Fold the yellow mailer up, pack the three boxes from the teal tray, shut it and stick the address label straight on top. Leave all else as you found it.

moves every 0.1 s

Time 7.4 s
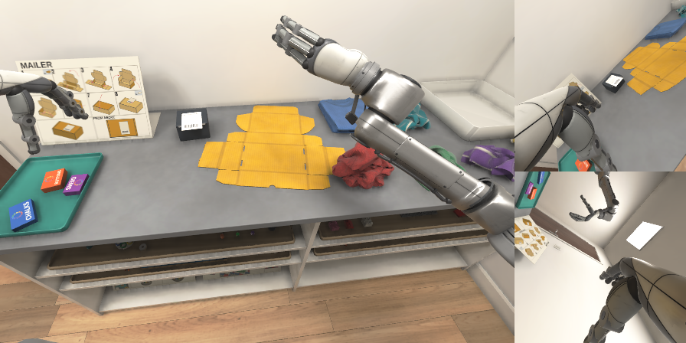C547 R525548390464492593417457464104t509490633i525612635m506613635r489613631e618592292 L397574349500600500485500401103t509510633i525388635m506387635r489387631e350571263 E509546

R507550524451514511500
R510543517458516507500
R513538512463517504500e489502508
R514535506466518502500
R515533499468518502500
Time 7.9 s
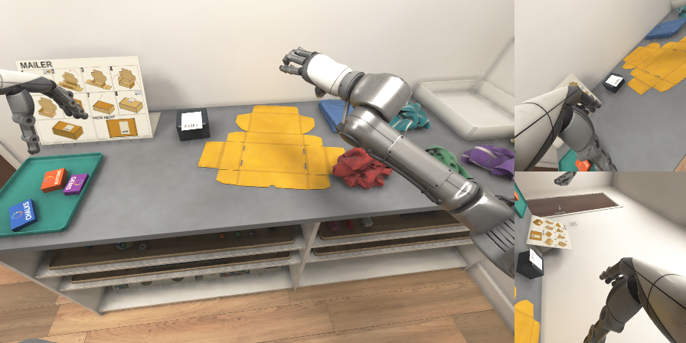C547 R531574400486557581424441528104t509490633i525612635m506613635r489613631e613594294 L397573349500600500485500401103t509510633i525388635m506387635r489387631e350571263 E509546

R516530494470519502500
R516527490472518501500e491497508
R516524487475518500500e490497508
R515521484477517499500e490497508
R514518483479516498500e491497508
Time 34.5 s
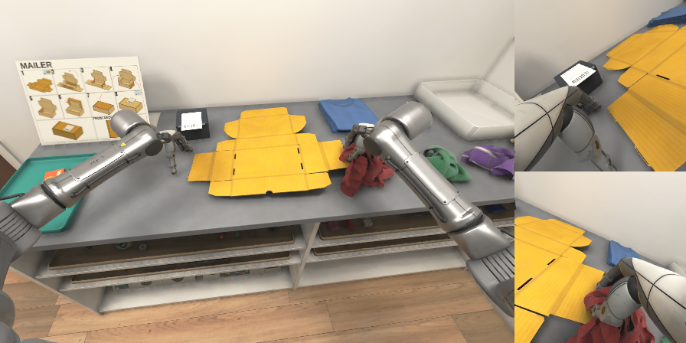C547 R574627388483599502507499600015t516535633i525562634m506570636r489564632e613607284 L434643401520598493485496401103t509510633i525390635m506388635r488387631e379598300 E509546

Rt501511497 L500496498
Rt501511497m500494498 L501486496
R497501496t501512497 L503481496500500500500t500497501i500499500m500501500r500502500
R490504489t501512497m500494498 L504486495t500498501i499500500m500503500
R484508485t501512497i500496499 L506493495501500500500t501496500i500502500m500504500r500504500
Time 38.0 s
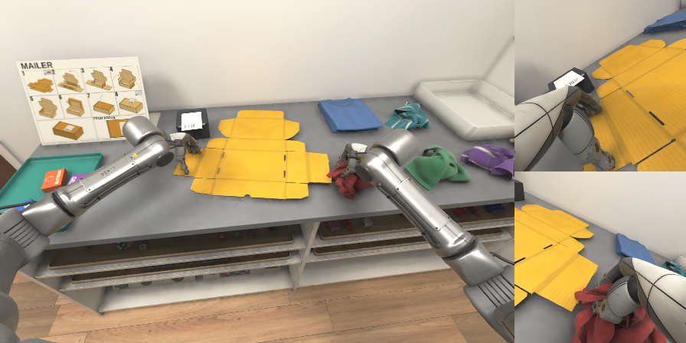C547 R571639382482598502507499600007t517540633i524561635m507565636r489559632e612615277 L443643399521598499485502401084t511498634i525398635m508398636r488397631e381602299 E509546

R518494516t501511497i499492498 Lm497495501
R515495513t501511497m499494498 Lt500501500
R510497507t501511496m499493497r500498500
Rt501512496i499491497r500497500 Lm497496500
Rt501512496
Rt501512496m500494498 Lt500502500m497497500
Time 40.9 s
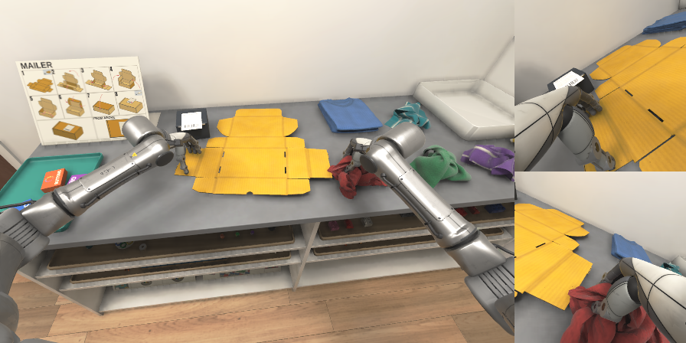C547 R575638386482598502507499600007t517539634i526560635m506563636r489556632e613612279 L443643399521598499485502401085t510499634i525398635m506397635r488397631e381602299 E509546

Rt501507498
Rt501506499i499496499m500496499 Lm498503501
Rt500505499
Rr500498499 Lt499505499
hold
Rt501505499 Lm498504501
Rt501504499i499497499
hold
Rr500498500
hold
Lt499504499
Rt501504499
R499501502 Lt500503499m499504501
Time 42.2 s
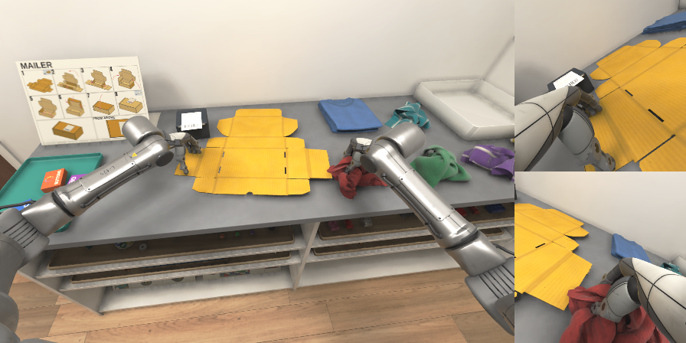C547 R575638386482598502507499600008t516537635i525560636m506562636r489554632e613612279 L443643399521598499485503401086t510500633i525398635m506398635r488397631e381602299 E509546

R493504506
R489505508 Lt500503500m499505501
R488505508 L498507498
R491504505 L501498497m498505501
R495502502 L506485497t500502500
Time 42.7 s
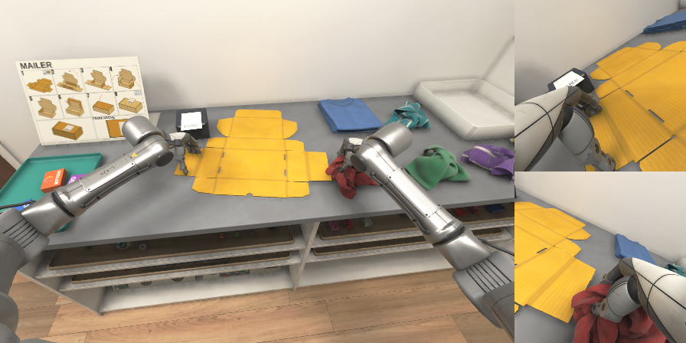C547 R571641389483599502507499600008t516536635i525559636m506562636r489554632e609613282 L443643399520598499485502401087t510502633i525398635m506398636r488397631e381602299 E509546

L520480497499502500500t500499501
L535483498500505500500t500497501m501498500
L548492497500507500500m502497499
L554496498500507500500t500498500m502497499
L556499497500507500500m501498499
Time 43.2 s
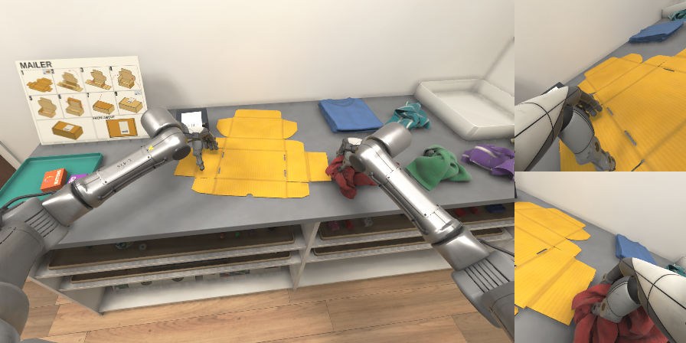C547 R570641389483599502507499600008t516536635i525559636m506562636r489554632e609613282 L461637398520598497477502403085t510500634i525398635m506399635r488397631e389603306 E509546

L555500497500508500500m500499500
L555500497500508500500
L556499497500508500500e535501520
L556499497500508500500e536500519
L556499497500508499500e538500518
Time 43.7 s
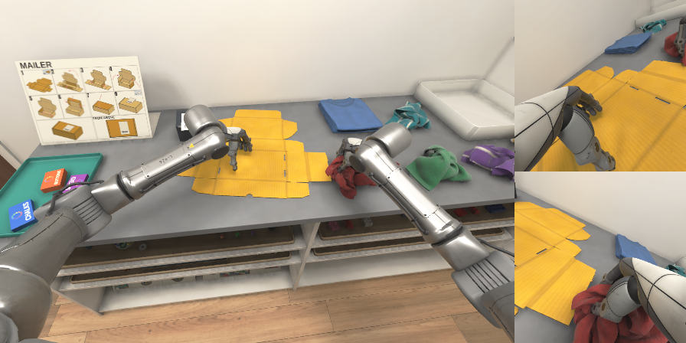C547 R570641389483599502507499600008t516536635i525559636m506562636r489554632e608613281 L487638396519598494464501407085t510500634i525398635m507398635r488397631e407604316 E509546

L555500497500507499500e540500516
L555500497501507500500e541499515
L555499497501507500500
L555499497501508500500
L550501498501507499500
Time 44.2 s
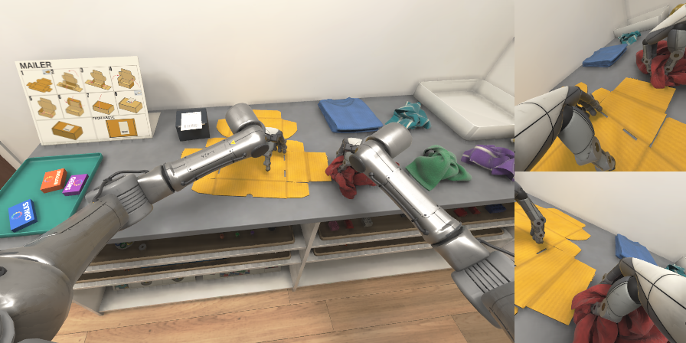C547 R570641389483599502507499600008t516536635i525559636m506562636r489554632e608613281 L516638395518598491452501412085t510500634i525398635m507398635r488397631e428603324 E509546

L542504498500506499500
L529508498500504500500
L518511498501502500500
L508515498
L502516499
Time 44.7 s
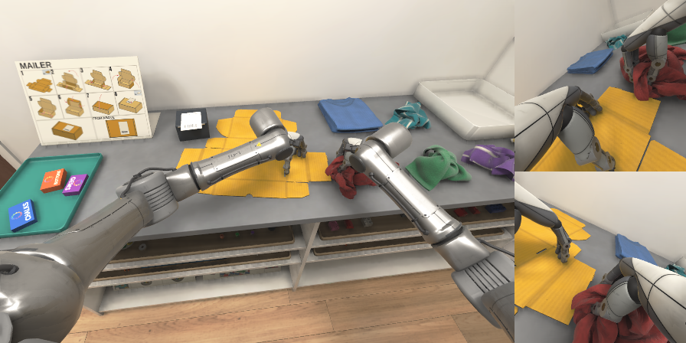C547 R570641389483598502507499600008t516536635i525559636m506562636r489554632e608613281 L534643395517598490445501417085t510500634i525398635m506399635r488397631e440603325 E509546

L499512499500500499500
Lm500498501
hold
hold
L498511498
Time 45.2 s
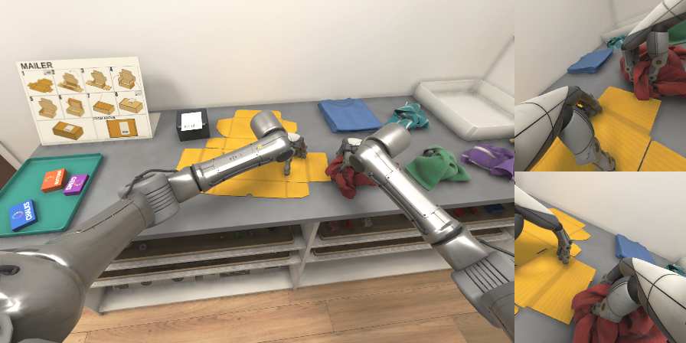C547 R570641389483598502507499600008t516536635i525559636m506562636r489554632e608613282 L534643396518598491445502417084t510500634i525398635m507400635r488397631e441604325 E509546

Lm500497501
R499500502
R499501507i500499499m500498499r500502499 Lm500496502
R499502512t501504499i500496499m500496499r500498499 Lt500499500
R499502514i500494499m500493499
R499502514i500494500r500497500
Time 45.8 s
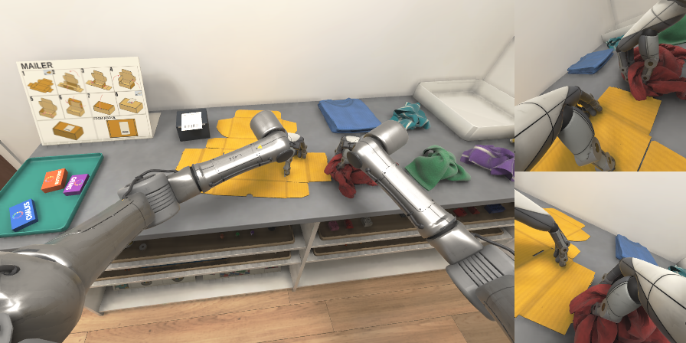C547 R570642393483598502507499600008t516536635i525558636m506561636r489554631e606612286 L534643396518598491445502417084t510500634i525398635m507400635r488397631e441604326 E509546

R499502513i499494499m500493499 Lm500495502
R499501513i499495499m500492499 Lt500499500
R499502511t501510498m500496498
R499502510t502520495i498492497m499494496 Lm499494501
R499501509t504529491i497488495m499492495
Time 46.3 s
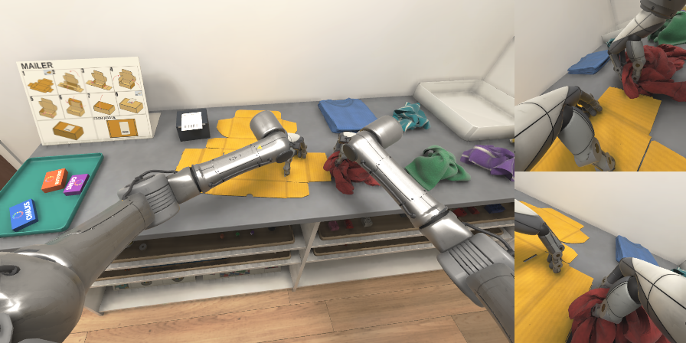C547 R570642399483598502507499600007t515533636i525554636m507557637r489552631e603610290 L534643396518598491445503416084t510500634i525398635m507400635r488397631e441604325 E509546

R498502509t504531489i496486494m499490495
R498502510t504531489 Lm500494501
R499502509t504531489 Lm500493501
Rt504531489
Rt504531489
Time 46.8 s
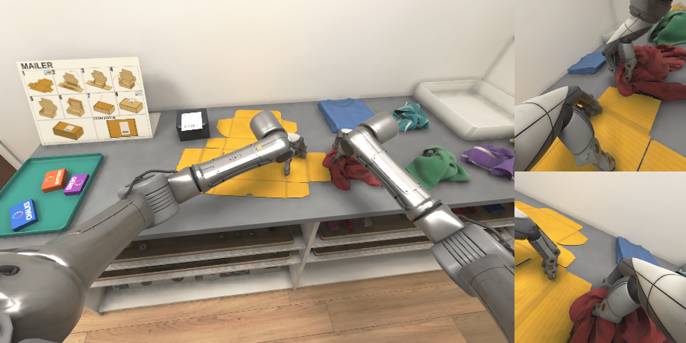C547 R570642404483599502507499600005t516534636i525552635m506557637r489552631e601608293 L534643396518598491445503417084t510500634i525398635m507399635r488397631e441604326 E509546

Rt504531489
Rt504531489 Lm499492501
Rt504531489
Rt504531489
Rt504531489
Rt504531489
R500501500t504531489 Lt500499501m500491501
R505499497t504531489e507498497
R511497493t504531489
R515497491t504531489
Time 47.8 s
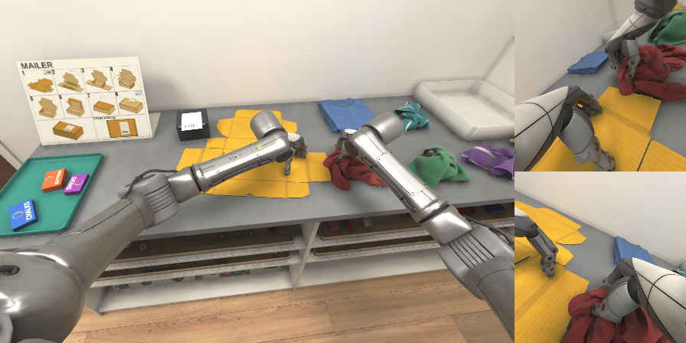C547 R572641401483599502507499600005t516534636i525552635m506558637r489552632e604607292 L534643396518598491445502417084t510499634i525398635m507399635r488397631e441604326 E509546

R515497490t504531489
R515497490t504531489
R514499490t504531489 Lm499490501
R509500494t504531489 Lt500499500i500502500m500498500
Rt504531489 Lt500494500i500504500m500501500
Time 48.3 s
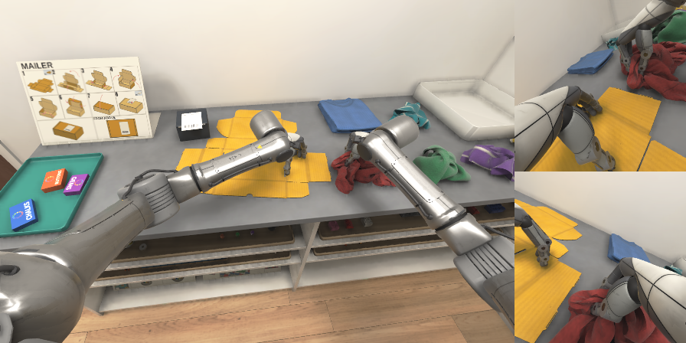C547 R578641397483598503507498600005t516534636i525553635m506558637r489552632e609608287 L534643396518598491445502417083t510499634i525400635m507399635r488397631e441604326 E509546

Rt504531489 Lt500491501i500506501m500502500
Rt504531489 Lt500492501i500503501
Rt504531489 Lt500493500i500500501m500501501
Rt504531489 Lt500495500i500498500
R500500500t504531489 Lt500496500i500498499m500500501
Rt504531489
Rt504531489 Lt500497501i500498500
Rt504531489
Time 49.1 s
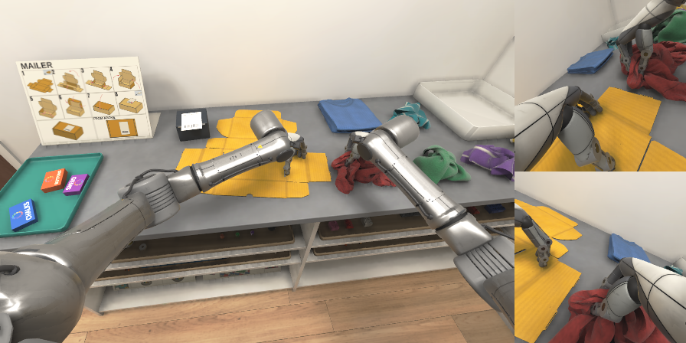C547 R578641397483598502507499600005t516534636i525553635m506558637r489552632e609608287 L534643396518598490445502416084t510500634i525400636m507399634r488398631e441604325 E509546

Rt504531489 Li500499500
Rt504531489 Lt500497500
Rt504531489 Lt500494500i500502500m500500501
Rt504531489 Lt500494500
Rt504531489 Lt500495501i500501500
Rt504531489 Lt500496501i500499500
Rt504531489 Lt500497501
Rt504531489 Lt500498500i500498500m500500501
Rt504531489
Rt504531489
Rt504531489
Rt504531489 Lm500499501
Rt504531489
Rt504531489
Rt504531489 Lt500498500
Rt504531489
Rt504531489
Rt504531489
Rt504531489
Rt504531489
Rt504531489
Rt504531489
Rt503525491i498493497m500495496r500503500
Rt500507497i500509501m501508499r500515501
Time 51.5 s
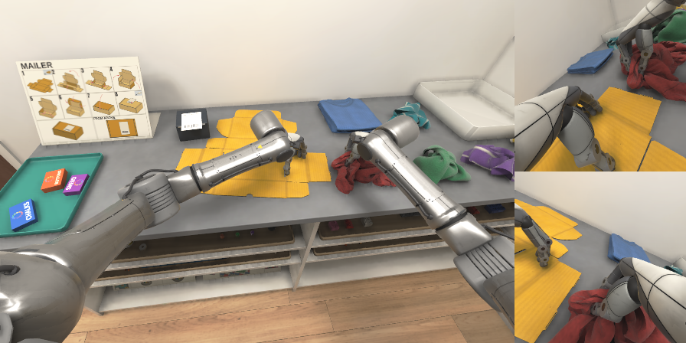C547 R578641397483598502507499600005t516535636i525553635m506559637r489554632e609608287 L534643396518598491445502416084t510500633i525399636m507399634r488398631e441604325 E509546

Rt498490498i501523501m501523500r500526500
Rt497484499i501525499m500518499r500521500
Rt497481499i499522498m499517498r500510499
Rt498490500i499510499m500506499r500507499
Rt500497500
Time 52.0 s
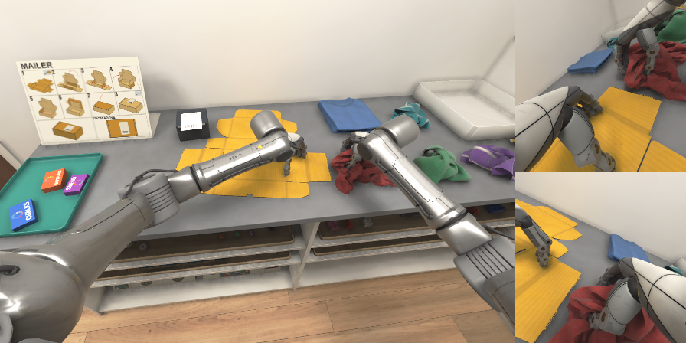C547 R579641397483598502507499600048t513518634i524582635m507583635r489579631e609608287 L534643396518598491445502416084t510500633i525399636m507399634r488398631e441604325 E509546

Rt500501500i500499500m500499500 L498510498
R500496500t500499500i500502500m500502500r500505500 L496501498
R501490500t500500501i500501500m500501500r500502500 L493489498
R502486499t499496500i500504500m500504500r500505500 L482483500499498500500t500500501i500499500
R502483498t500499500i500501500m500501500r500501500 L468483500499495500500e475495501
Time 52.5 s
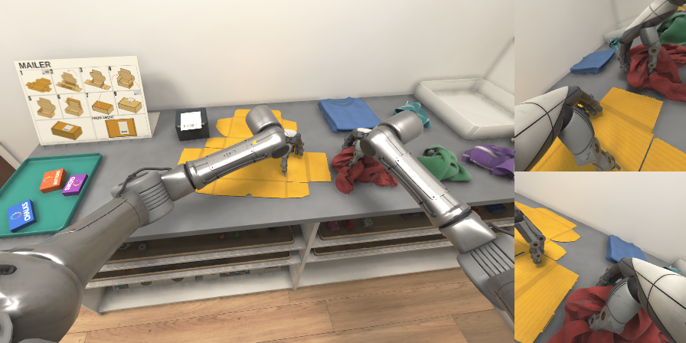C547 R579637396483598502507499600052t513517634i524585635m507585635r489585631e610607286 L529639395518598490447501415084t510499634i525399636m507398635r488398631e437603325 E509546

R501483497t499496499i500504500m500504500r500504500 L455490500499493500500t499503500i500497499m500498500r500498500e466499496
R501483498t500499500i500501500m500501500r500501500 L449496501499492499500e464503492
R502484499t499497500i500504500m500504500r500504500 L446500502498491500500t499504500i500496500m500496500r500497500e464503490
R503483499t500499500i500501500m500501500r500502501 L446501503498491500500t500501500i500499500m500499500r500499500
R503480499t499497500i500504500m500503500r500506501 L447500502498491500500t500503500i500497500m500497500r500497500
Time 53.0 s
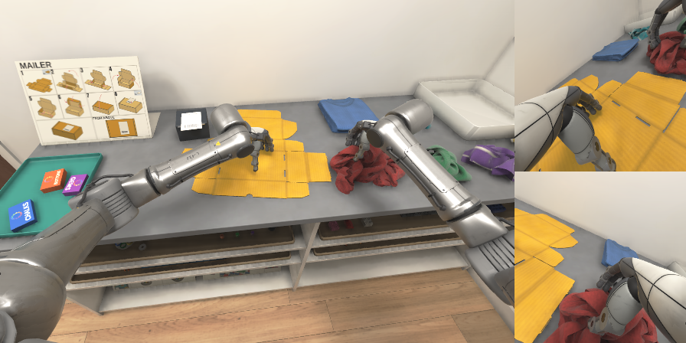C547 R581629396483598502507499600058t513514634i525588635m507588635r489588631e612603287 L503638396520598491461500408091t510503634i525395635m507395635r488395631e418604320 E509546

R503479499t500499500i500500501m499500500r500503500 L446500502499491500500i500499500r500498500
R503479498t499496500i500503500m500503500r500506500 L446500502499491501500t499504500i500497500m500496500r500496500
R503479498t500499500i501500500m500501500r500503500 L446501502498491501500t500501500i500499500m499499500r500499500
R503478499t499497500i500504500m500504500r500506500 L447500502498490500500t500502500i500497500m499497500r500497500
R503478499t499494500i500506500m500506500r500508499 L447500501499490500500i500498500m500498500
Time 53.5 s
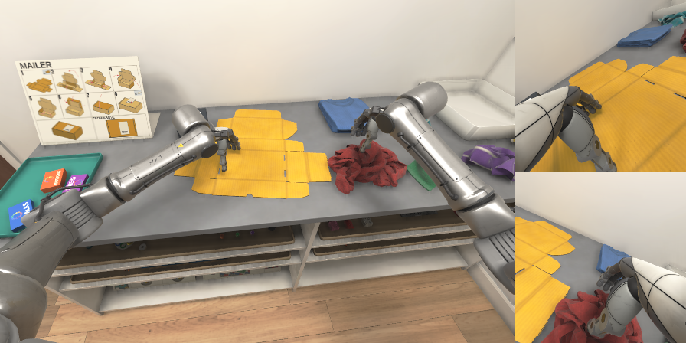C547 R582618396483598503507499600065t512510634i525592635m506592635r489596632e614599289 L475638398522597492477498403099t509507634i525391635m506391635r488391631e401605312 E509546

R503485499t499492500i500508500m500508500r500506500 L447500502499491501500t500503499i500497500m500497500r500497500
R501493499r500502500 L447500502499491501500t500501500i500499500m500499500r500499500e474492487
L447500502499491500500t500503499i500498499m500497500r500497500
L447501502499491500500i500499500
R500500498 L463500501499494500500
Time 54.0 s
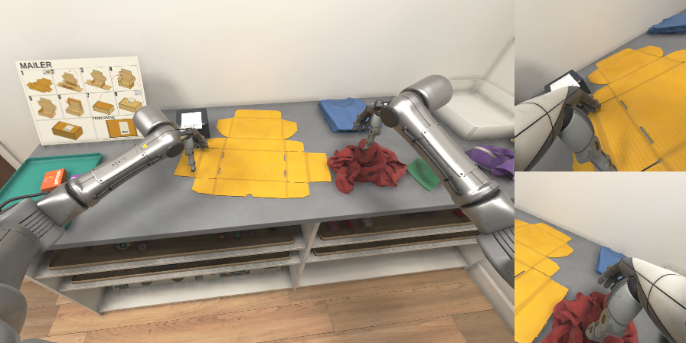C547 R583615396483599502507499600079t511503634i525598635m506599635r489600631e615597290 L448639400522597494493496400103t509510633i525387635m506387635r488387631e386602304 E509546

L484499500499497501500
hold
hold
hold
hold
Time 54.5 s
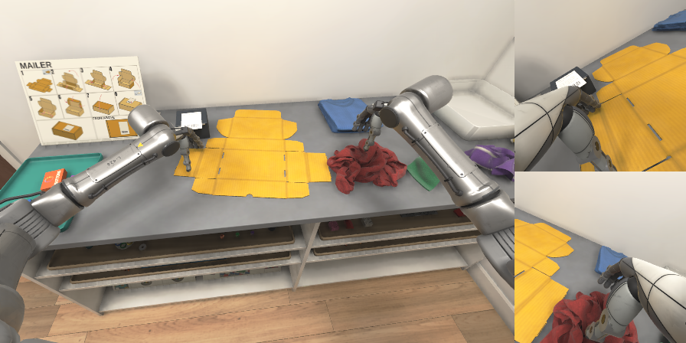C547 R583615396483599502507499600079t511503634i525598635m506599635r489600631e615597290 L446639400522597494494495400103t509510633i525388635m506387635r488387631e385601303 E509546

hold
R500498499
hold
hold
hold
R487503500499500498500t500498500i500503500m500503500r500502500 L500500500
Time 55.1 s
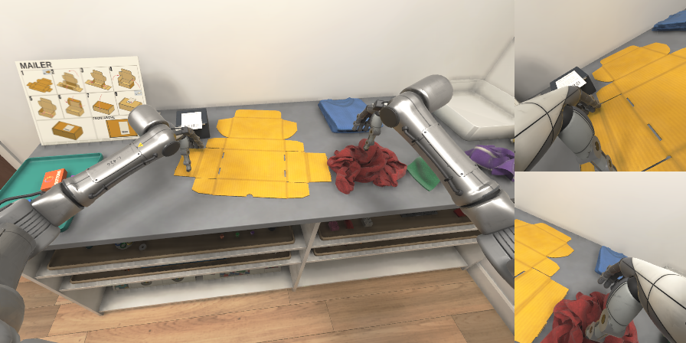C547 R583615396483599502507499600079t511503634i525598635m506599635r489600631e615597290 L446639400522597494494495400103t509510633i525388635m506387635r488387631e385601303 E509546

R474508502499500496500i500502500m500502500r500501500 L500500501
R466510504498500495500t499495500i500505500m500505500r500504500 L500501502
R466509505498499495500t500498500i500501500m500501500r500502500 L500501503
R468509504498499495500t499496500i500504500m500504500r500505500 L500500502
R469510504498500495500t500498500i500502500m500502500r500503500 L500500502
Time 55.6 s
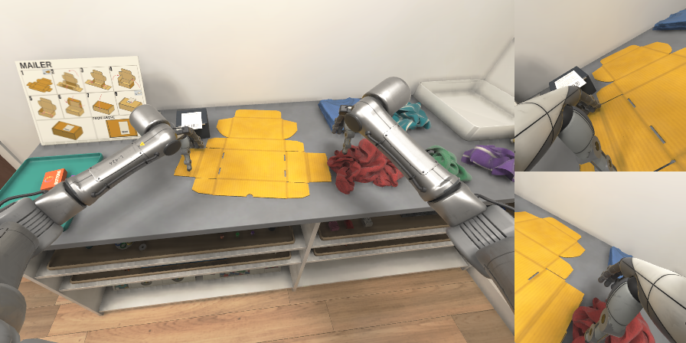C547 R566621398492600498506502600090t510498634i525604635m506604635r488605632e606598296 L446640401522597494494495400103t509511633i525388635m506387635r488387631e386601304 E509546

R470514503498500495500t499495500i500505500m500505500r500505500 L500500502
R472519503499500496500t500499500i500502500m500502500r500502500 L501500502
R476525503499500496500t499496500i500504500m500505500r500504500 L501500502
R478529502499500496500t500498500i500502500m500502500r500502500 L501500502
R479531502499499497500t499495499i500504499m500505500r500505500e481507505 L500500502
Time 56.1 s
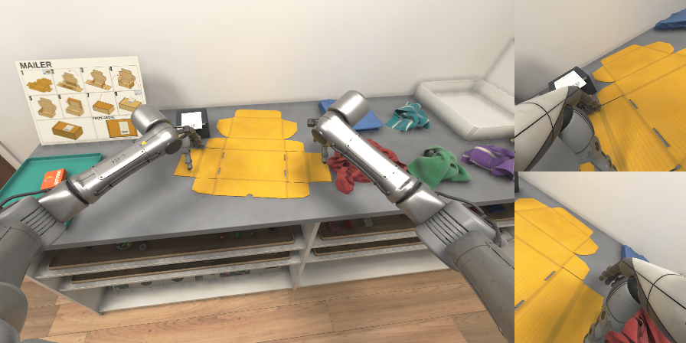C547 R553633400500600495507505600100t509493634i525609635m507609635r488610632e594601301 L446640403522597494494495400103t509511633i525388635m506387635r488387631e387601305 E509546

R481531502499499497500i500503499m500504500e482506504 L501500502
R489519500
R496506499 L501499499
hold
hold
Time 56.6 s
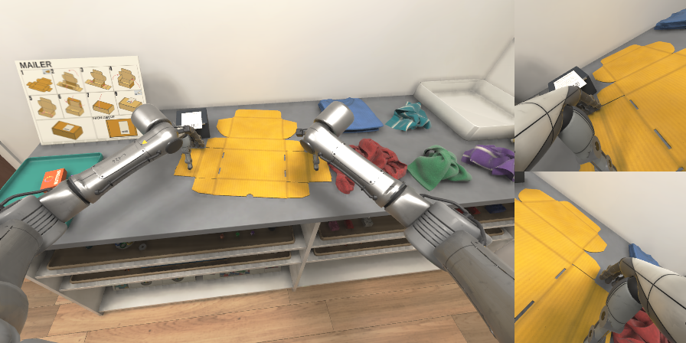C547 R549640401502600494506506600104t509490633i525612634m507613635r488613632e590603302 L446641404522597494494495400103t509511633i525388635m506387635r488387631e387601305 E509546

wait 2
R501500499
hold
R501499499
hold
R501499499
hold
R501501499 L501499501
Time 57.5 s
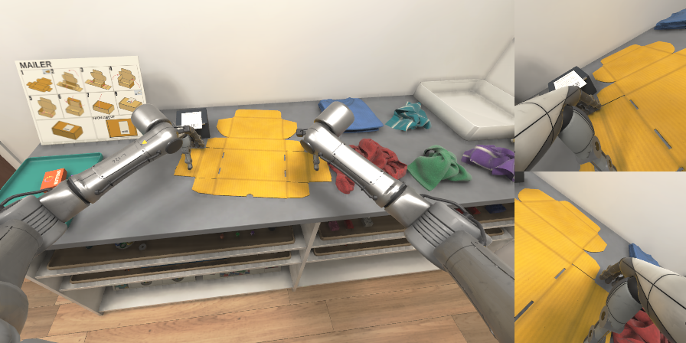C547 R549640401502600494506506600104t509490633i525612634m507613635r488613632e590603302 L446641404522597494494495400103t509511633i525388635m506387635r488387631e387601305 E509546

R501503499 L501501505
R501506499 L501502506
R501507499 L501503504
R500506499 L501504502
R500505499 L500505500
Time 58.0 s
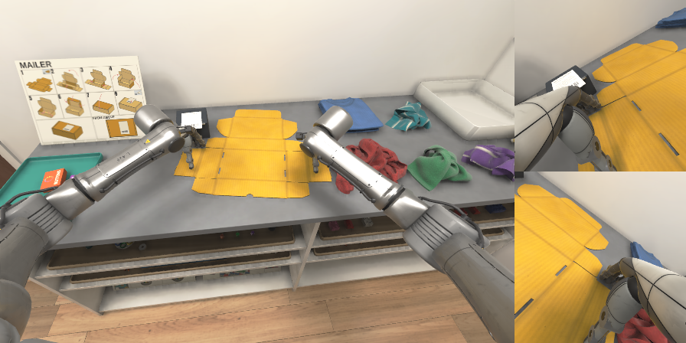C547 R549643401502600494506506600104t509490633i525612634m507613635r488613632e589604301 L446643406522597494494495400103t509511633i525388635m506388635r488387631e389601306 E509546

R498504497 L498504498
R494503493500501500500 L494503494500501500500
R490503491 L490503493
R488502490m501497501 L487502492
R488502489i500499501 L487502491499501500500m498503501
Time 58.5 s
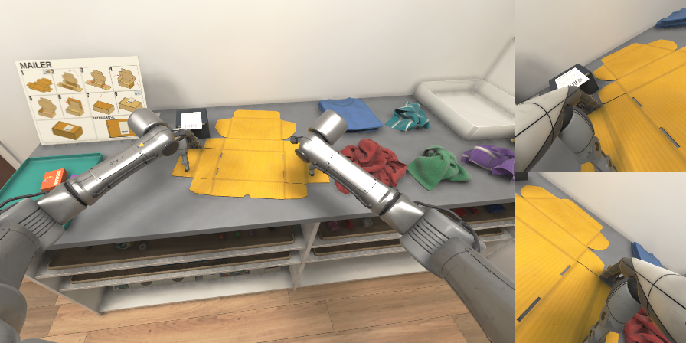C547 R545644399502600496507504600104t509490633i525613634m506615635r488613632e588606300 L442643404522597495493496400103t509511633i525388635m508385635r488386631e386602304 E509546

R489502487499501500500i500499501m501496501 L489502489
R492502484m501495501 L491501485498502500500m497504501
R494502480498502501500 L493502481498503500500m497505501
R496502477498502501500m501495501 L496502483498503500500
R497502476498503500500 L499502489m498506501
